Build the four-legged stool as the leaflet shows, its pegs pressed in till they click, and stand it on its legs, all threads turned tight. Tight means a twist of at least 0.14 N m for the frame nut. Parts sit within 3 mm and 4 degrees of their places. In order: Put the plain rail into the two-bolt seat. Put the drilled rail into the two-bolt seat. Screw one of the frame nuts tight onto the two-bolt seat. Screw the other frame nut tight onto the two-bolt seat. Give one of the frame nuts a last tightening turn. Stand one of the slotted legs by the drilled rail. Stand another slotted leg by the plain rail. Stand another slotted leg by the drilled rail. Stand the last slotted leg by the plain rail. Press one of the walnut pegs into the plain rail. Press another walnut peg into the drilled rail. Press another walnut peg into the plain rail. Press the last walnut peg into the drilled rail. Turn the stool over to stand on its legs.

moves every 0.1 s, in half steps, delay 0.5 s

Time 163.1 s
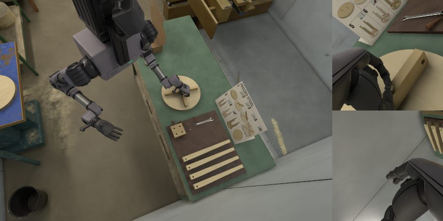C566 R434759334549417473568556453096t515488623i526605624m505606625r484606622l460602603e343772422 L556871454500600501403499526001t515466608i522444610m505456568r489460560l473462555e473791506

L499500501500594503500
L499500501500598503500m500499499r500499499l500499499
L496498501500606503500
L496498501500614503500
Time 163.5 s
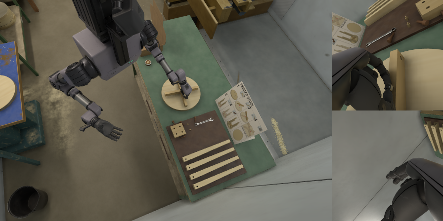C566 R434759334549417473568556453096t515488623i526605624m505606625r484606622l460602603e343772422 L556871453501600501440500580001t515466608i522444610m505456565r488459557l473461553e485786516

L499500501501618504500
L497498503501612504500
L497498503501574504500
L500498503i499510494
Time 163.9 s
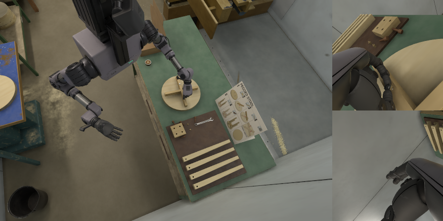C566 R434759334549417473568556453096t515488623i526605624m505606625r484606622l460602603e343772422 L556871452502600501505499600001t515466608i522444610m505455563r488458556l472460551e503782517

hold
L500498503501500501500
Lt502495498i499508496
L503496503501494501500t501498499i500503499
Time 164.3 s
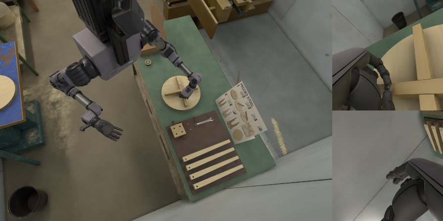C566 R434759334549417472568556453096t515488623i526605624m505606625r484606622l460602603e343772422 L555871451502600499579499561001t514466608i522444610m505455563r488457556l472460551e513787499

L503492503501482501500t500500499i500499500
L504494504500446500500t500501500
L506498506500408500500i500500499
L504498504500390500500t500502500i500500499
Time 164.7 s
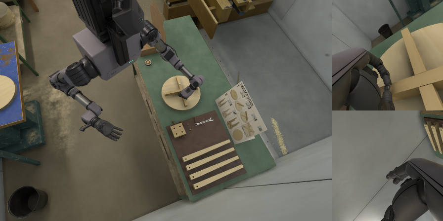C566 R434759334549417472568556453096t515488623i526605624m505606625r484606622l460602603e343772422 L555871451500600500586500551001t514466608i522445610m505455563r488457556l472460551e514788496

L506498503499386499500t500503500i500499499
L504498504497390497500t500504500i500497499
L501498504497398497500t500502500
L500498503497406500500i500499499
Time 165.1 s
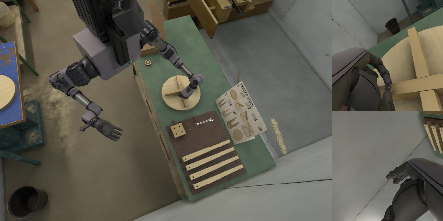C566 R434759334549417473568556453096t515488623i526605624m505606625r484606622l460602603e343772422 L555871452500600500574500567003t514467608i522442611m505455563r488457556l472460551e513787501

L499498501497410500500
L499498501499414499500i500501499
L497500500500414497500
L497500500500414497500i500501500
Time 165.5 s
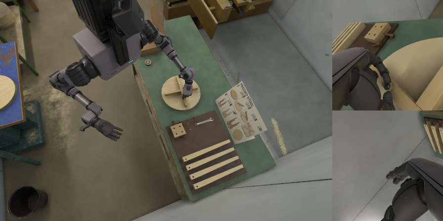C566 R434759335549417473568556453096t515488623i526605624m505606625r484606622l460602603e343772422 L556871453500600502501498600008t514470608i522439610m505455563r488457556l472460551e503781518

L496500499500412497500
L497500500500400497500
L496502499500390497500i500501500
L497500497500386497500i500500501m500500501r500500501l500500501
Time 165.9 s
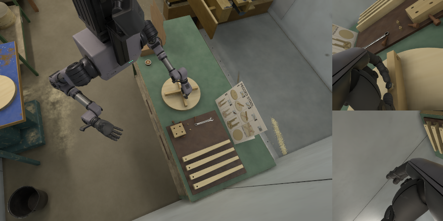C566 R434759335549417472568556453096t515488623i526605624m505606625r484606622l460602603e343772422 L556870454499600501438499578009t514471608i522438610m505455563r488457556l472460551e485785517

L497498497500384497500t501499500i500499500m500501505r500501505l500501504
L497500497501384499500m500502507r500503506l501503505
L496500496500384500500m500502508r500502507l501502506
L497498494500384500500m500500506r500501505
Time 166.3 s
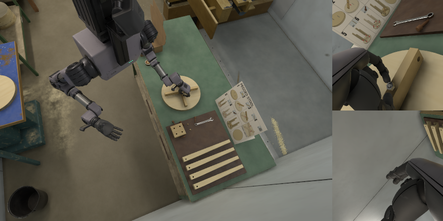C566 R434759335549417472568556453096t515488623i526605624m505606625r484606622l460602603e343772422 L555870454499600500402499520009t514471608i522438610m505455563r488457556l472460551e473791506

L499500496501384501500t501500500m500500504r500500504l500500503
L500502494503384503500
L500502494503394503500m500500501
L500500497501438501500m500500501l500500501
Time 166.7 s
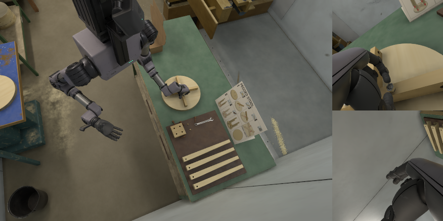C566 R434759335549417472568556453096t515488623i526605624m505606625r484606622l460602603e343772422 L554871454500600499421500439008t514470608i522438610m505456567r488459560l473461554e472797486

L499500499501478501500
hold
hold
hold
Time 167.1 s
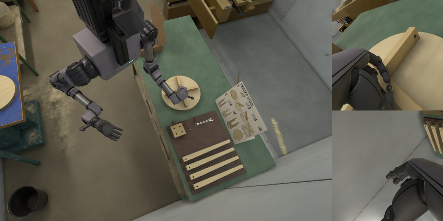C566 R434759334549417472568556453096t515488623i526605624m505606625r484606622l460602603e343772422 L554871453501600499496499400008t515470608i522438610m505457573r489460566l473462559e487799471

hold
L501500501500504500500t500496500i500504500
L501500501500512500500t500495500i500505500
L499500501500522500500t500500501i500505500
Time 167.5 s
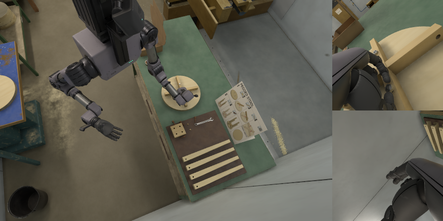C566 R434759334549417472568556453096t515488623i526605624m505606625r484606622l460602603e343772422 L553871453500600500523500403008t516470608i522438610m505457574r489460566l473462560e493798468

L500500503500530500500t500501500i499505500
L500500503500540500500t501500499i500501499
L501500501500554500500t501494498i500503498m500500498r500500499l500500499
L500502503499580499500t501491496i500504496m500500497r500500497l500500497
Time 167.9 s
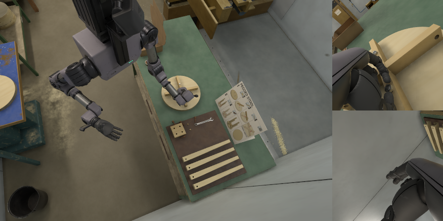C566 R434759334549417472568556453096t515488623i526605624m505606625r484606622l460602603e343772422 L554871453500600500520500402006t515469608i522440610m505457574r489460566l473462560e493798468

L501502504499604499500i500506496m500500497
L503500506501618499500m500500497r500500497
L504500504499618499500t501492498i500507498m500500497r500500497l500500498
L504500504499620499500m500500497l500500498
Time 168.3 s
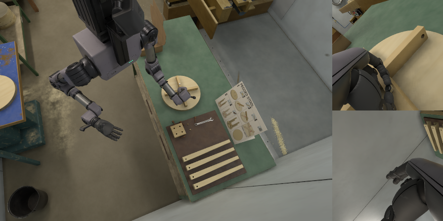C566 R434759334549417472568556453096t515488623i526605624m505606625r484606622l460602603e343772422 L554871453500600500494500400004t515469608i522443610m505457574r489460566l473462560e489799470

L503498503499618499500m500500497r500500497l500500498
L503500503497614500500t501492497m500500497r500499497l500500498
L503502503497610500500
L501500501497602500500i500507496m500500497r500499498l500499498
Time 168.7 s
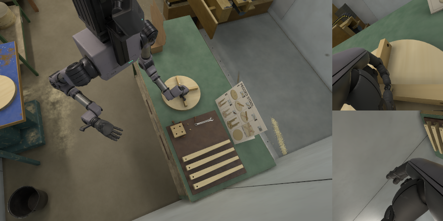C566 R434759334549417473568556453096t515488623i526605624m505606625r484606622l460602603e343772422 L555871454499600501425500434001t515466607i522444608m505457570r489460562l473462557e475798481

L501500501497588500500
L501500501497584500500m500499498r500499498l500499498
L501500501499584501500
L501500501500586503500
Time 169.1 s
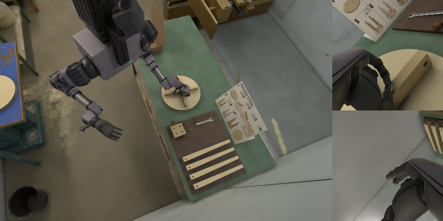C566 R434759334549417473568556453096t515488623i526605624m505606625r484606622l460602603e343772422 L555871454499600501401499517001t515466608i522444610m505456566r488459559l473462554e471793502

L500500500500586503500m500499499r500499499l500499499
L500500500500592503500
L500500500499600504500
L499500499499604504500
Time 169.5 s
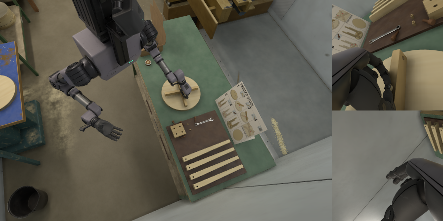C566 R434759334549417473568556453096t515488623i526605624m505606625r484606622l460602603e343772422 L556871453501600501434500575001t515465608i522443609m505456564r488458557l473461552e481787514

L499498499500612503500
L497498500500616503500
L497498500501612504500
L497498500501574504500
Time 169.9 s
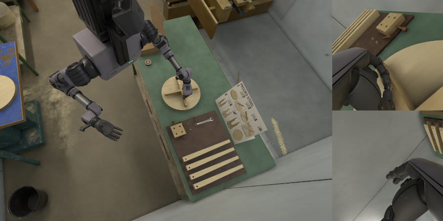C566 R434759334549417473568556453096t515488623i526605624m505606625r484606622l460602603e343772422 L556871452502600501497499600001t515465608i522443609m505455563r488457555l472460551e499782518

hold
hold
Lt501496498i499506497
Li499505498
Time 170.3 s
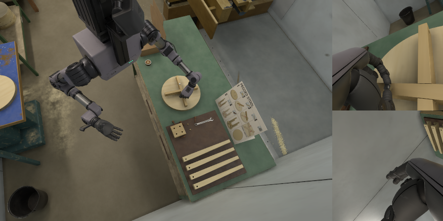C566 R434759334549417472568556453096t515488623i526605624m505606625r484606622l460602603e343772422 L555871452502600499572499569001t515465608i522443609m505455563r488457555l472460551e512786505

L501496501500494500500t501499499i500502499
L501494501500484500500t500499500i500499500
L503496503500448500500t500501500
L504498504500408500500i500499499
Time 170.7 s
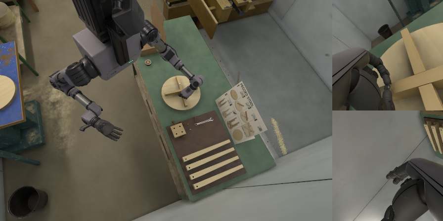C566 R434759334549417472568556453096t515488623i526605624m505606625r484606622l460602603e343772422 L555871452500600500586500551001t514465608i522443609m505455563r488457555l472460551e515788496

L503500506500388500500t500501500
L504500504499384499500t500503500i500499499
L504498504499390499500i500498499
L501498504499400499500
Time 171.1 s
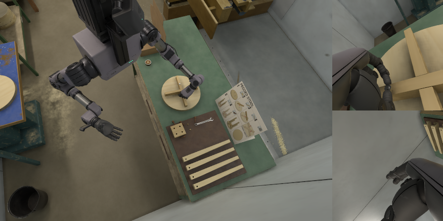C566 R434759334549417473568556453096t515488623i526605624m505606625r484606622l460602603e343772422 L555870451500600500580500560003t514466608i522442610m505455563r488457555l472460551e514788497

L500500503497404497500i500499500
L499500501497410497500
L497500503500414497500
L497500500500414497500
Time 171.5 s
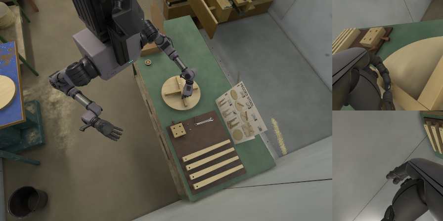C566 R434759334549417473568556453096t515488623i526605624m505606625r484606622l460602603e343772422 L556870453499600501510499599006t514468608i522439610m505455563r488457555l472460551e506782515

L496500499500414497500t501500500m500501505r500502504l500501504
L497500500500412497500m500502507r500503506l501502505
L497500500501400499500m500502507r500503507l501502507
L497502500501390499500m500500506r500501506
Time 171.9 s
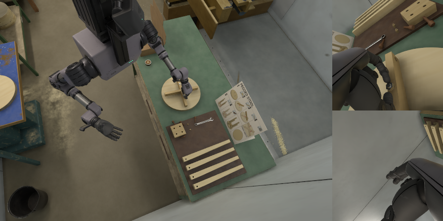C566 R434759335549417472568556453096t515488623i526605624m505606625r484606622l460602603e343772422 L556870454499600500444499583008t514470608i522438609m505455563r488457555l472460551e490784519

L496500499503382497500m500500505r500500505l500500503
L496500499503382497500
L497500497501386499500l500500501
L497498497503386500500
